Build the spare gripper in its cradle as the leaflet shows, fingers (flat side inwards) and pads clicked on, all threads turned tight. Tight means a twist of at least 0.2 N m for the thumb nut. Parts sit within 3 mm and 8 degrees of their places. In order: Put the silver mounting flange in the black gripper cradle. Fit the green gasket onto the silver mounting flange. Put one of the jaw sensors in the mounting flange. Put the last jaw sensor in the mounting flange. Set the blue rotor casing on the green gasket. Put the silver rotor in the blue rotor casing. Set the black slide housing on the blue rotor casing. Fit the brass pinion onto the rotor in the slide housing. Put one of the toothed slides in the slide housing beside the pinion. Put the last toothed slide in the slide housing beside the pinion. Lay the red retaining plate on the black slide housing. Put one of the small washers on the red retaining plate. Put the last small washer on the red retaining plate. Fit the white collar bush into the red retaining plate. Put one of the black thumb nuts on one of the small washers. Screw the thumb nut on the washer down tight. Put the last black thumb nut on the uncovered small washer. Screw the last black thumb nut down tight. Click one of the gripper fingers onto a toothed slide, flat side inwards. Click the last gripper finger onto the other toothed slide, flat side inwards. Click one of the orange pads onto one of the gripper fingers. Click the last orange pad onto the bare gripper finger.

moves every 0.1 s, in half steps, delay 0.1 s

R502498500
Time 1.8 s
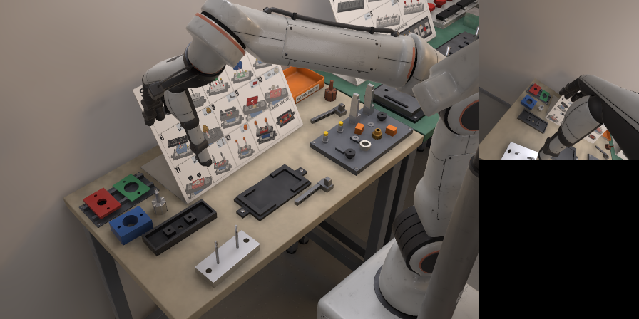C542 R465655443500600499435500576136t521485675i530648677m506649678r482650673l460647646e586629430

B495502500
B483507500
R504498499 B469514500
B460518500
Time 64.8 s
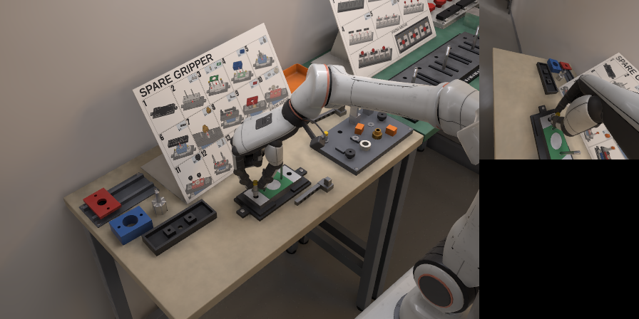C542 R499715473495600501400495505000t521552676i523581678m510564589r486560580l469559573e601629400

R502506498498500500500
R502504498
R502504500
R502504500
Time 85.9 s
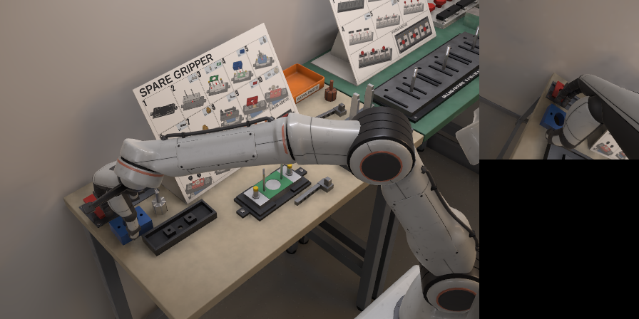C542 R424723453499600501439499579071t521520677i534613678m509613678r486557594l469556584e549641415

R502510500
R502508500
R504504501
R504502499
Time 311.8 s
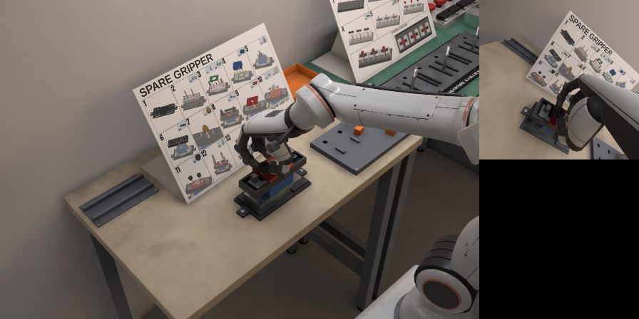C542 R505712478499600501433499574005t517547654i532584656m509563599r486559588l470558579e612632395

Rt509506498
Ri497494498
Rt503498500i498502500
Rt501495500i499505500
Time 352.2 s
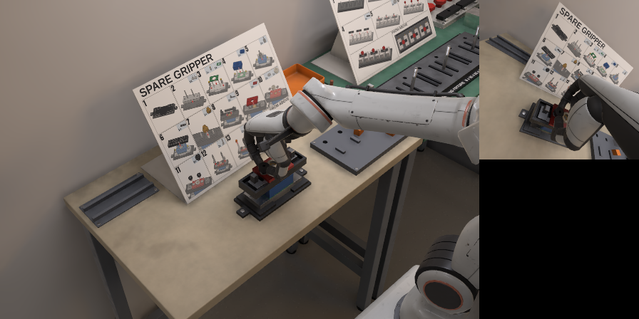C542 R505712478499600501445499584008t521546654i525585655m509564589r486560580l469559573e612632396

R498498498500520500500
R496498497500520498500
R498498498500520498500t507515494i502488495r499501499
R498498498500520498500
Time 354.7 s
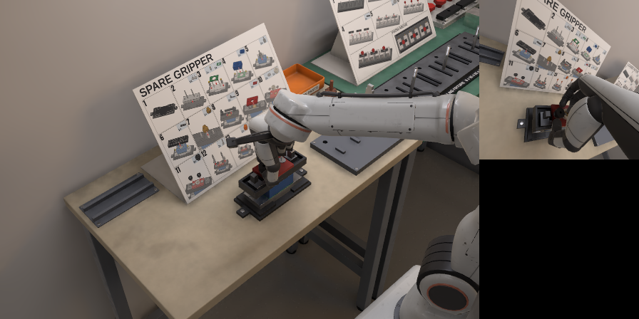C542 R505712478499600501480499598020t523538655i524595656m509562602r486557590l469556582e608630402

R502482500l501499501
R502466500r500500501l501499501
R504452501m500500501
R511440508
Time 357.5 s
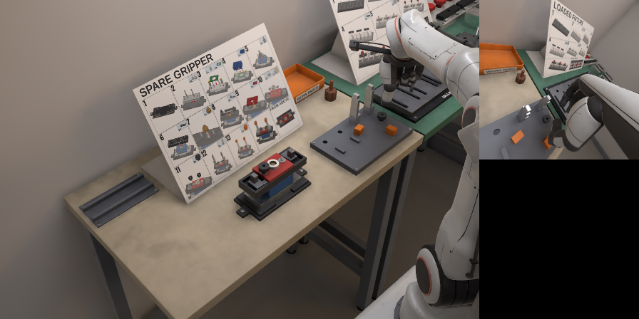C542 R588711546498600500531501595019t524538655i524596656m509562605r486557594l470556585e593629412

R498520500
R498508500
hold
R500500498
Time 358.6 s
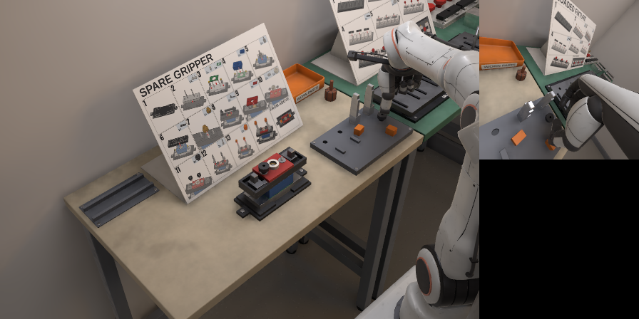C542 R587716546499600501531500595019t524538655i524596656m509562605r486557594l470556585e593629413

R500498498
hold
R500502498
R500508500
R500514500
R500520500
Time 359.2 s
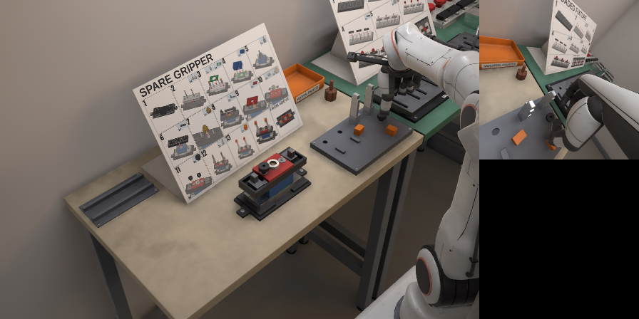C542 R587717546499600501531500595019t524538655i524596656m509562605r486557594l470556585e593629413

R498524500
R498528500
R500528500
R500524500
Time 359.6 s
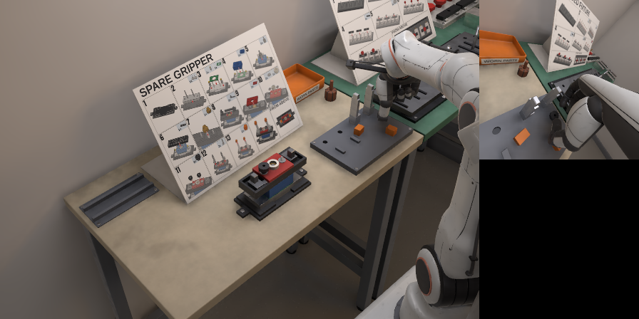C542 R587723546499600500531500595019t524538655i524596656m509562605r486557594l470556585e593629415

R500522500
R500520498
R500516498
R500510500
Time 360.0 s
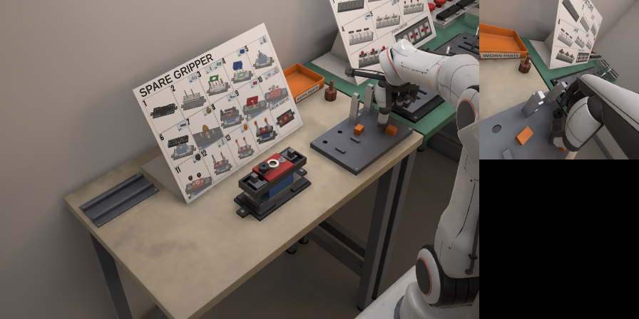C542 R587728547499600501531500595019t524538655i524596656m509562605r486557594l470556585e593629417

R500508500
R500506498
R500504498
hold
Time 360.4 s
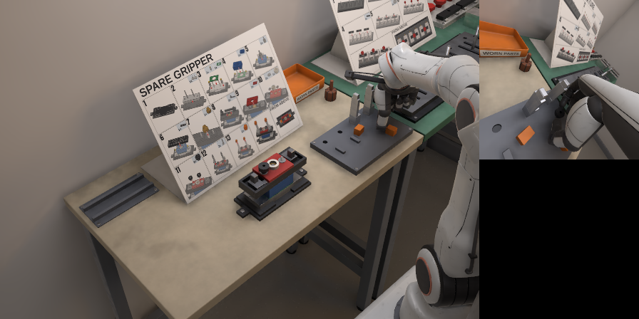C542 R587730547499600501531500595019t524538655i524596656m509562605r486557594l470556585e593629418

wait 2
Rt501505500i501495500
hold
Ri500495500
Ri500495500
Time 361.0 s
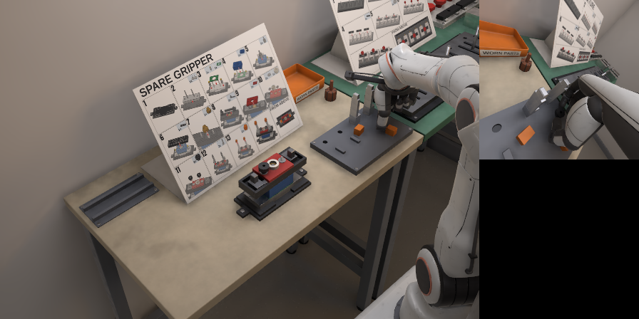C542 R587730547499600501531500595016t524540655i525593657m509562605r486557594l470556585e593629418

Rt500501500i500495500
Rt500502500i501495500
Rt500503500i500499500
Rt500500499i500498499
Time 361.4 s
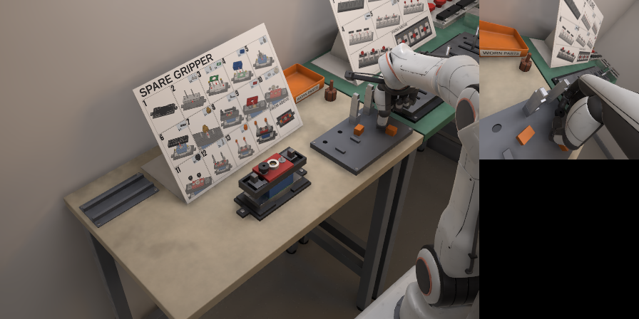C542 R587730547499600501531500595010t525543655i525588657m509562605r486557594l470556585e593629418

Rt500502498i500496498m500500497r500500497l501500498
Rt500504498i501494497m500499495r500500496l501501496
Rt501505498r500500496
Rt501506498i501494498m500500495r500500496l501501496
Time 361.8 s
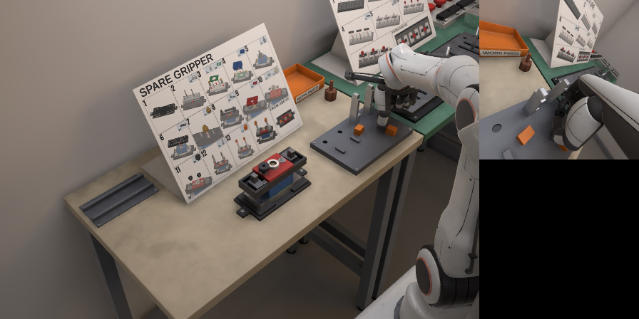C542 R587730547499600501531500595009t524544654i525586656m509562604r486557593l470556584e593629418

Rm500500495r500500496l501501497
Rr500501496l501501497
Rm500500496r500501496l500501497
R500494500m500500496r500501496l500500497
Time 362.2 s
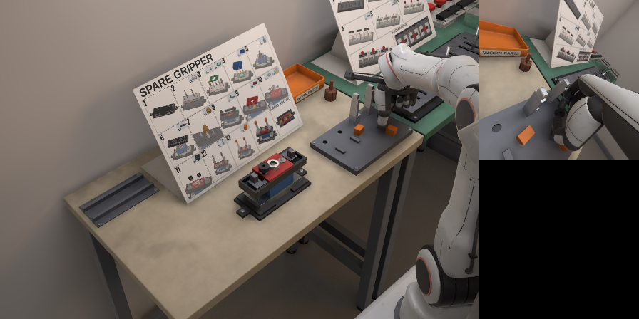C542 R587730547499600501531500595008t524544654i525585656m509561597r486557588l470557579e593629418

R500488500m500500496r500501496l500501497
R500480498m500501496r500501496l500501497
R500472498
R500462498m500502498r499502498l500501498
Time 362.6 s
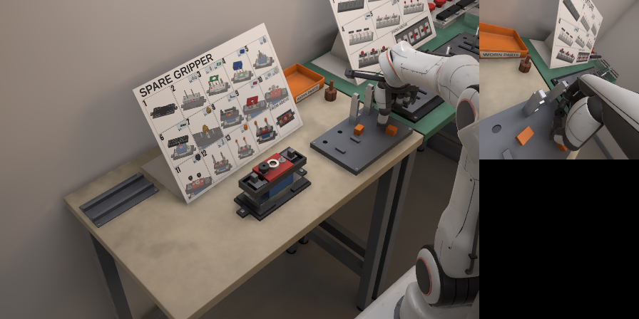C542 R587728547499600501531500595008t524544654i525585656m509562592r486559582l469559574e593629417

R500456500
R500456498
R500462500m500501499r500502499
R500476500
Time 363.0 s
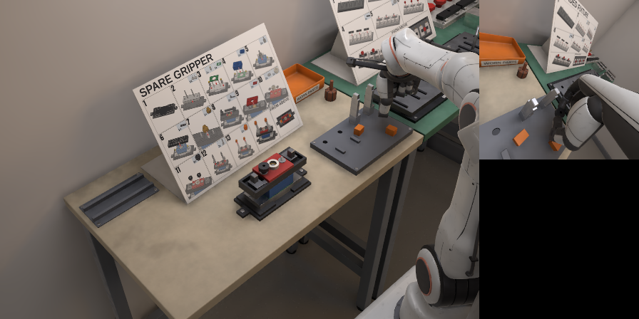C542 R587720547499600501531499595009t524544654i525585656m509564590r486560580l469560573e593629414

R500488500
hold
hold
R500500498
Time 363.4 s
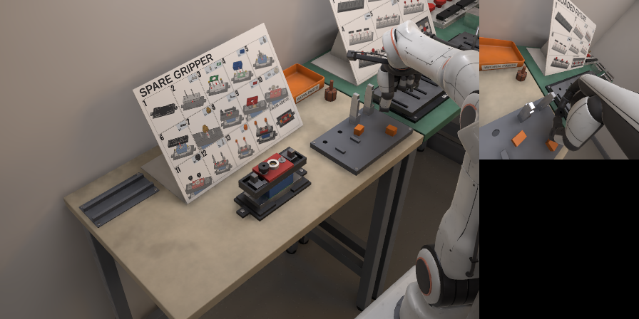C542 R587716547499600501531500595009t524544654i525585656m509564589r486561580l469560572e593629414

hold
R500498498
R500486500
R500470500
R498450498
R493438493500498500500
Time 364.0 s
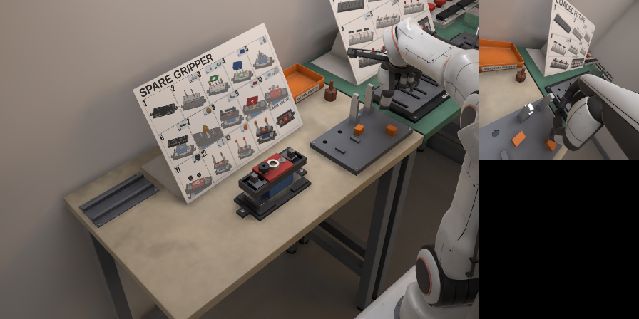C542 R587713547499600501531500595009t524544654i525585656m509564589r486561580l469560572e593629413

R473438474500488500500
R449446457500478500500
R434466444500472500500
R425484438498468500500
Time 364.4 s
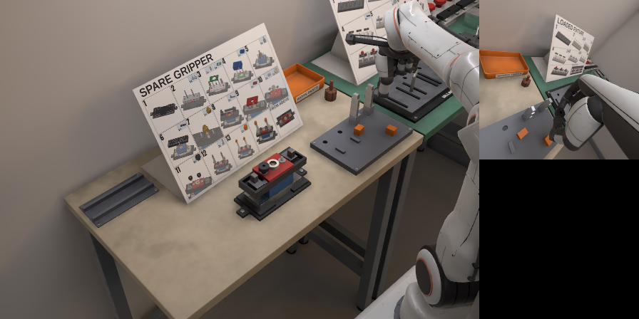C542 R581701542499600501523499597009t524544654i525585656m509564589r486561580l469560572e594629406

R419494435498466500500
R419494435500466502500
R421494433498466502500
R419494433498466502500
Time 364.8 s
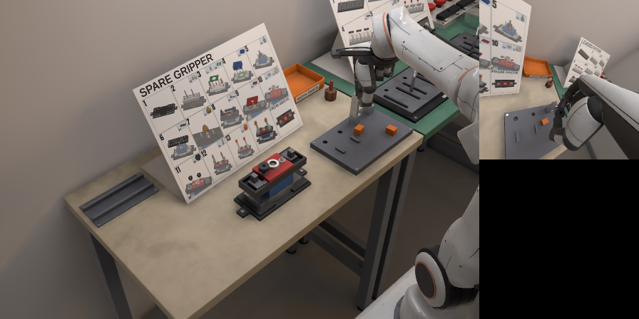C542 R567699530500600502502498600009t524544654i525585656m509564589r486561580l469560572e597630395

R419496435498466502500
R419496435498466502500
R419496435498466502500
R421496435497466504500
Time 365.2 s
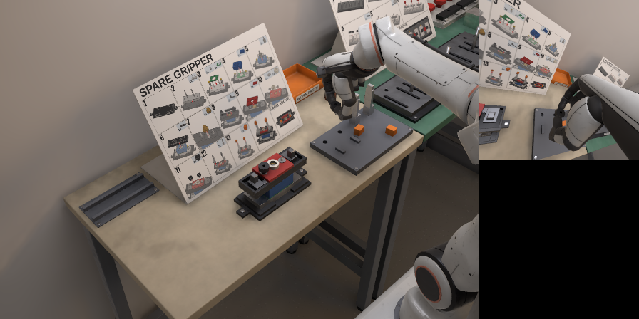C542 R547697514501600502474498596009t524544654i525585656m509564589r486561580l469560572e603631389

R419496433497466504500
R419494435497466504500
R423498438498468502500
R428502443498470502500
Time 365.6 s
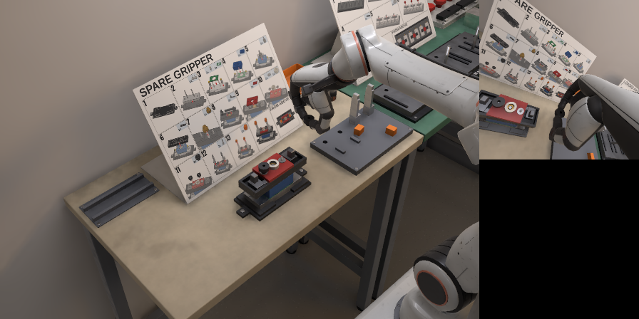C542 R529696500500600502450499587009t524544654i525585656m509564589r486561580l469560572e608632388

R440518451497474504500
R456536465497480504500
R475544481
R491542494498496502500
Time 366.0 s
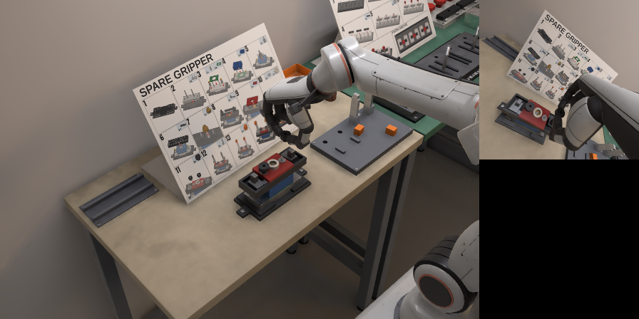C542 R517698490500600502436499577009t524544654i525585656m509564589r486561580l469560572e610632390

R498534498
R500522500
hold
R502502500
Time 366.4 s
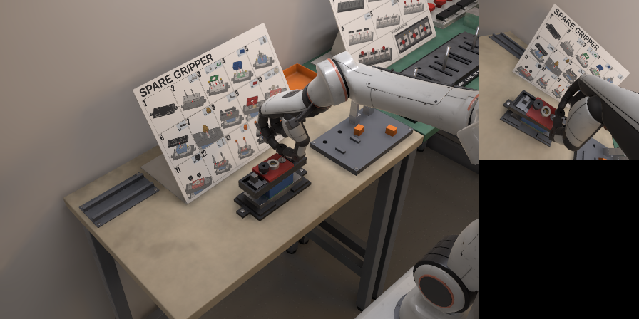C542 R515707488500600501433500575009t524544654i525585656m509564589r486561580l469560572e609632391

hold
hold
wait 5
R502500500500500502500t502506499
R504504501
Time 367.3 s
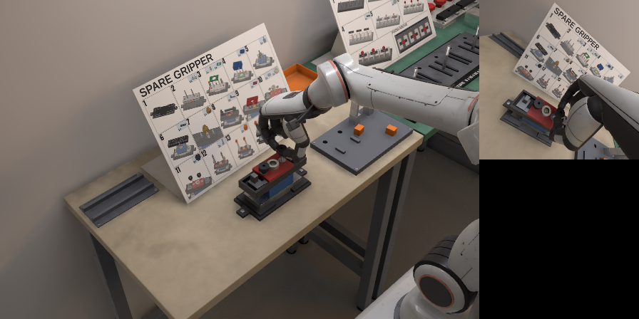C542 R515707488500600501433499575009t524544654i525585656m509564589r486561580l469560572e609632391

R504506499500500502500
R502506498
R500506500
R500506500
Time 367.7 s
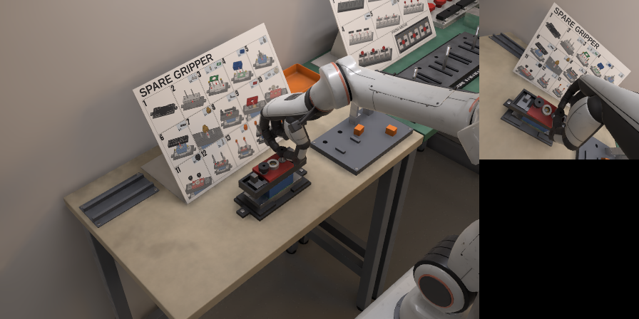C542 R515708488499600500433499575009t525544655i525586657m509564589r486561580l469560572e610632390

R502506500
R502504500
R500504500
R500504500
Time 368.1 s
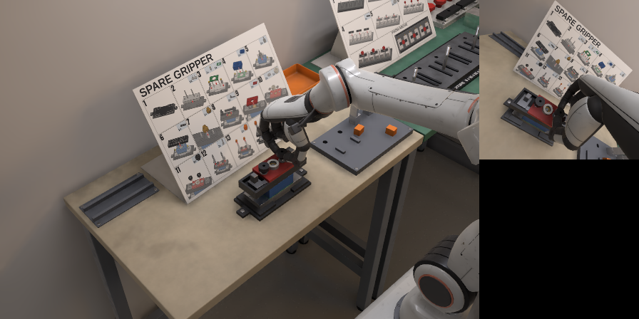C542 R515710488499600500433499575009t525544655i525586657m509564589r486561580l469560572e609632391

hold
R502502500
hold
hold
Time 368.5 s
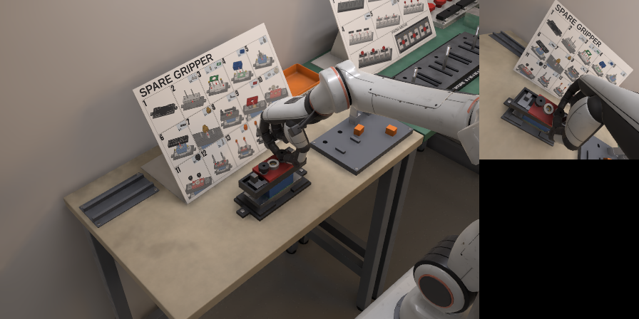C542 R515711488499600501433499575009t525544655i525585657m509564589r486561580l469560572e609632391

Rm500500501r500500501l500500501
Rt500499499i500502499m500500502r500499502l500499502
Rt500495500i500505500m500499504r500499503l501499503
Rt496496500i504504500m500499504r500499503l501499503
R500500500t490499500i510501500m500500504r500500503
Rt485504500i514496500l500500502
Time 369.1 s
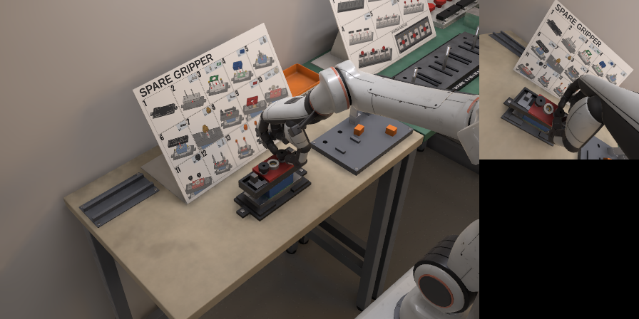C542 R515711488499600500433499575014t525541655i526590656m509563592r486560583l469559575e609632391

Rt486507500i512494500m500500502r500500502
Rt493507500i506493500m500500502l501500502
Rt500508500i499492499r500499502
Rt505509499i495491498
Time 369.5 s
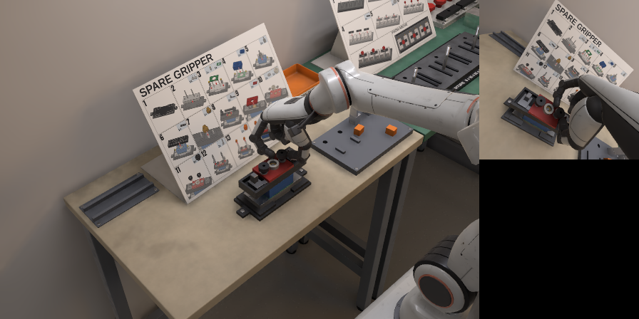C542 R515711488499600500433499575006t508547655i541584656m509564595r486560586l469558577e609632391

Rt507507499i495493498m500500501
Rr500500501l500500501
Rt507504498i496496497m500500501
Rt508504498i495496497
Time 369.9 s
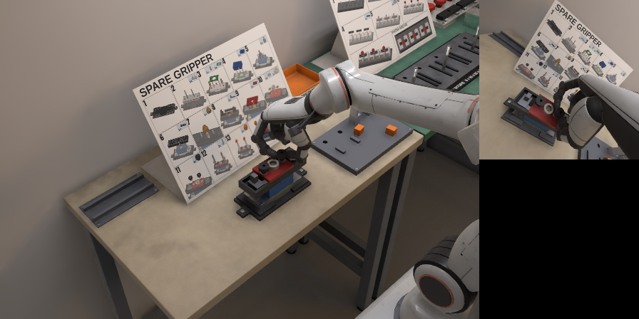C542 R515711488499600500433499575000t511550656i538580657m509564597r486560587l469558579e609632391

Rt510503497i494497497m500500501
Rt511504497i494497497
Rt511505497i493496497
Rt511506497i494495497
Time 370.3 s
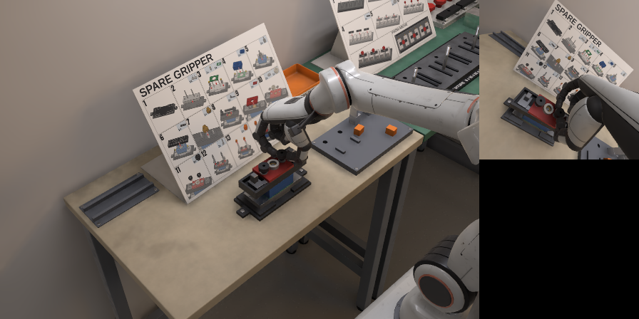C542 R515711488499600500433499575006t517546655i533583657m509564598r486560588l469558579e609632391

Rt509507497i495494497
Rt505500500i497501500r500500501
Rt502498500i498503500
Rt501496500i499505500
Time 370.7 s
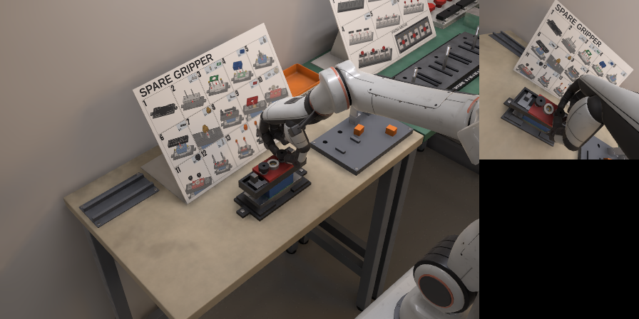C542 R515711488498600500433499575010t524544656i526586657m509564598r486560588l469558579e609632391

Rt499496499i502504499
Rt493499499i508501499
Rt487503500i513497500
Rt485507500i514494500
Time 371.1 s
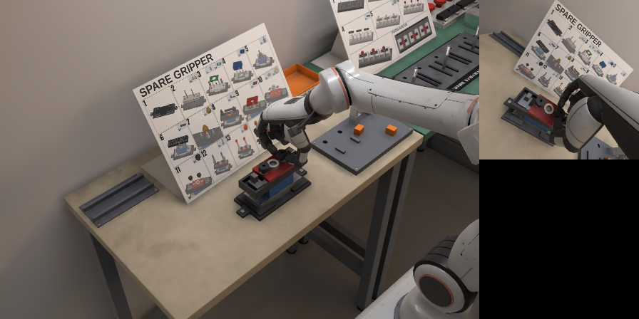C542 R515711488499600500433499575015t521540655i531590656m509564598r486560588l469558579e609632391

Rt489507500i508494500
Rt497507499i501493499
Rt504508498i496492498
Rt507509498i495491497
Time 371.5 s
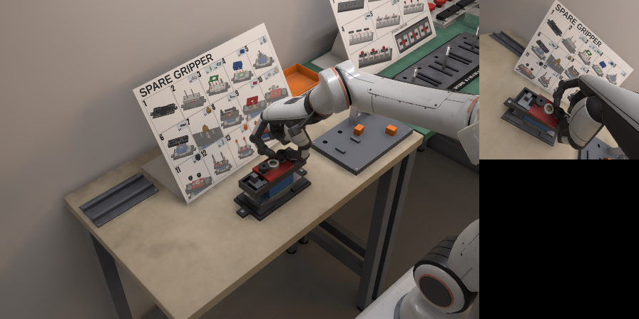C542 R515711488499600500433499575002t508549655i540581656m509564598r486560588l469558579e609632391

Rt507506499i496494498
Rt507505499i496496498
Rt508504498i495496498
Rt509503498i494497498
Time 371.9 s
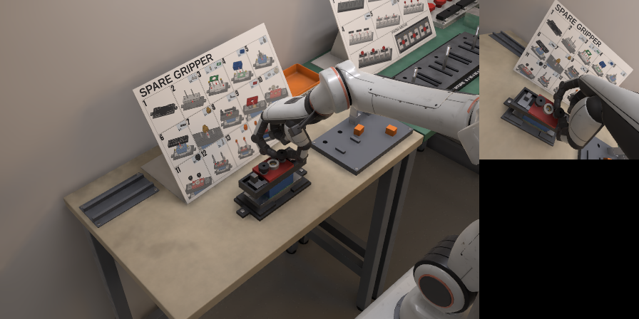C542 R515711488499600500433499575001t511550655i538580656m509564598r486560588l469558579e609632391

Rt510503497i494497497
Rt511504497i494496497
Rt511506497i494496497
Rt510507497i495495497
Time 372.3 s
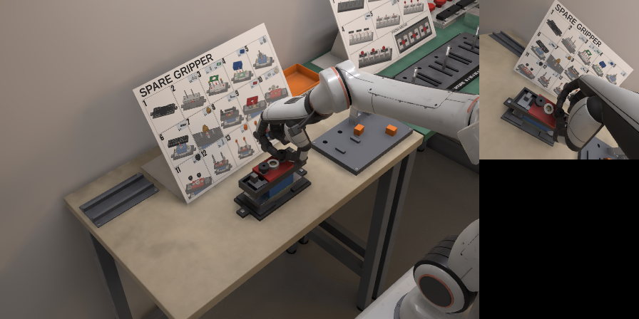C542 R515711488499600500433499575006t517546655i532583657m509564598r486560588l469558579e609632391

hold
Rt503499500i497502500
Rt502496500i499505500
Rt500496500i500505500
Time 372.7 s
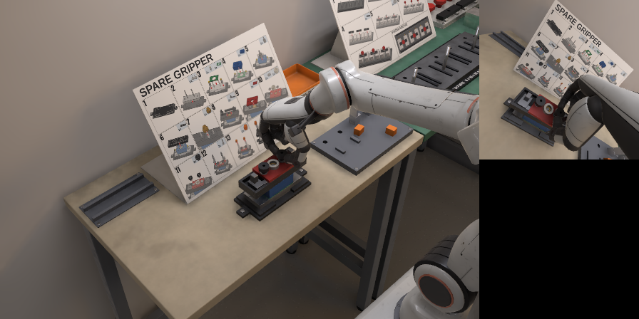C542 R515711488498600500433499575010t524543655i525586657m509564598r486560588l469558579e609632391

Rt495497500i505503500
Rt489501500i511499500
Rt485505500i514495500
Rt487507500i511494500
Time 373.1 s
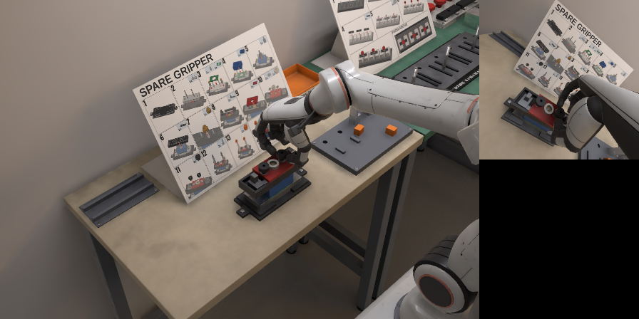C542 R515711488499600500433499575015t520540655i531590657m509564598r486560588l469558579e609632391

Rt494508499i504493499
Rt502508499i498492499
Rt506509498i495491497
Rt507506499
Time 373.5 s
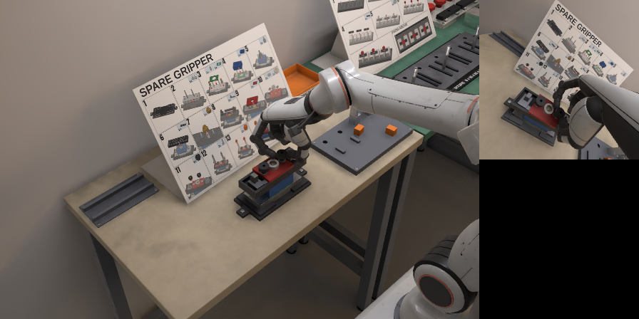C542 R515711488499600500433499575001t509550655i539580656m509564598r486560588l469558579e609632391

Rt507505499i496495498
R500500500i495496498
Rt508503498
Rt510503497i494497497
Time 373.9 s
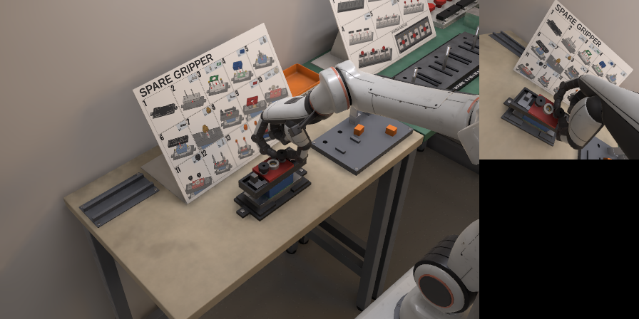C542 R515711488498600500433499575001t511550655i537580657m509564598r486560588l469558579e609632391

Rt511504497i493497497
Rt511505497i493496497
Rt510506497i494495497
Rt509507497
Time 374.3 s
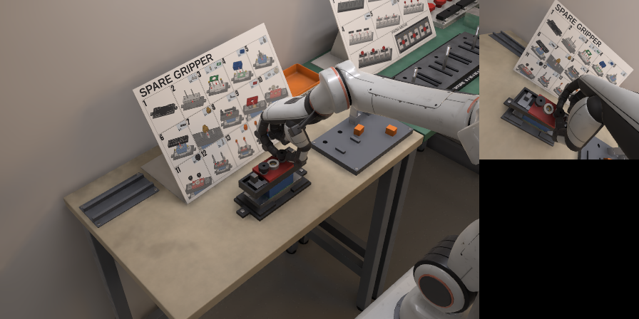C542 R515711488498600500433499575007t519545655i529584657m509564598r486560588l469558579e609632391

Rt505500500i497501500
Rt503497500i499504500
Rt501496500i499505500
Rt498497500i503504500
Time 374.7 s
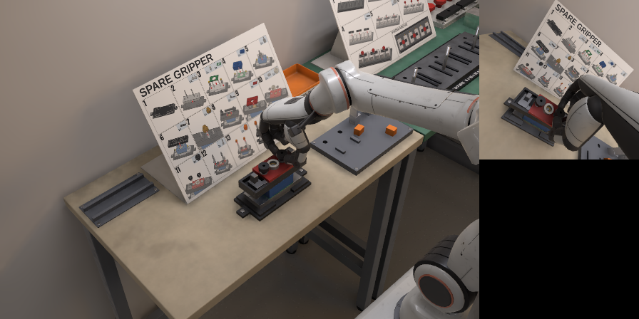C542 R515711488499600500433499575011t525542655i525587657m509564598r486560588l469558579e609632391

Rt491499500i509501500
Rt486504500i514496500
Rt485507500i513494500
Rt491507499i507493499
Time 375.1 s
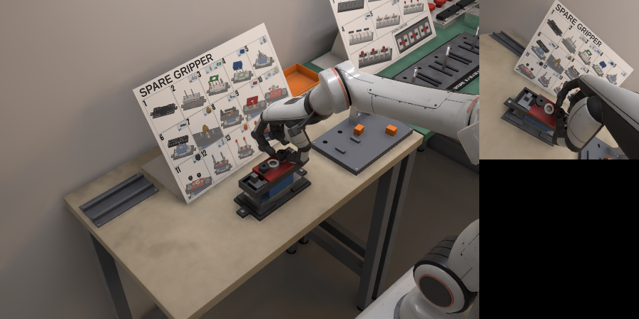C542 R515711488499600500433499575012t514543655i537588657m509564598r486560588l469558579e609632391

Rt499508499i500493499
Rt505509498i496491497
Rt507509498i495492497
Rt507505499i496495498
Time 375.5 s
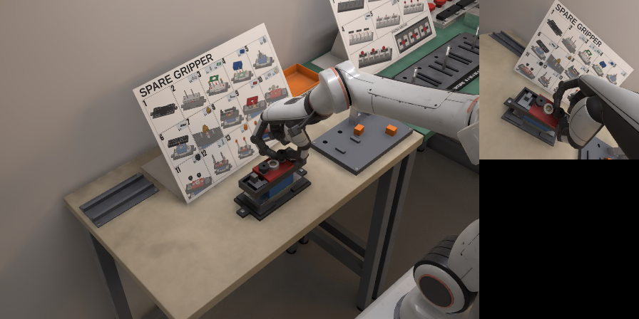C542 R515711488499600500433499575000t510550655i539579656m509564598r486560588l469558579e609632391

Ri496496498
Rt508503498i495496498
Rt509503497i494497497
Rt510503497i493497497
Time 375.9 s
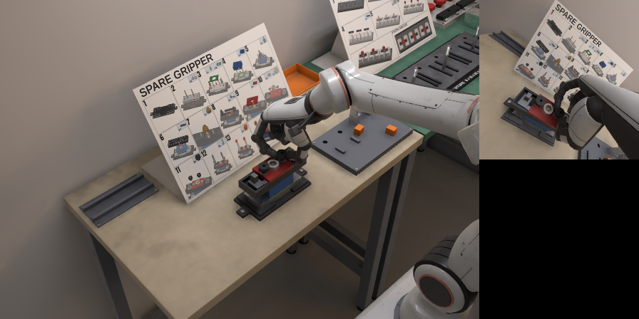C542 R515711488499600500433499575002t512549655i537581657m509564598r486560588l469558579e609632391

Rt511505497i493497497
Rt511506497i494496497
Rt510507497i496495497
Ri498494497
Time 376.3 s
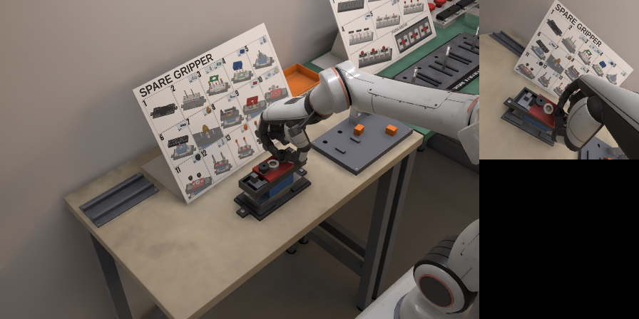C542 R515711488499600500433499575008t520545655i529584657m509564598r486560588l469558579e609632391

Rt503498500i498502500
Rt501495500i499505500
Rt500496500i501505500
Rt494498500i506502500
